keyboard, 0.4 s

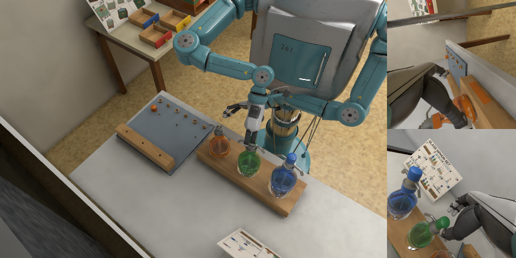R 134 862 558, -1 100 -3, -41 -3 -91, 45, tips 15 17 125, 24 77 126, 6 77 126. L 103 1043 752, -54 57 -62, 76 0 -66, 96, tips 16 19 119, 21 -113 121, 4 -113 122. Base. Camera 1896, -7 82 57, 100 9 0

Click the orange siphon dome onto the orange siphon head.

R> a33 r6 w25 e3 z3
